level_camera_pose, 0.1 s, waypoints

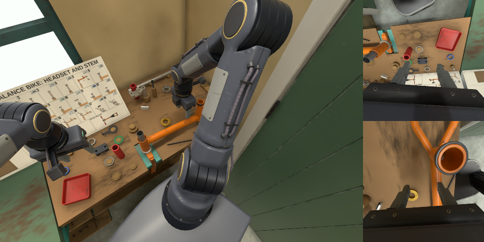R 8 628 470, 0 100 0, 56 0 -83, 61. L -304 481 203, -7 99 14, -92 -1 -40, 59. Base. Camera 1513, 0 83 55, 100 0 0
R502657368500600500556500417061 L424620301493599514408499460059 B500500500

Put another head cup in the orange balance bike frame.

R491662393500600500555500417061 L416623299500600500403500476059
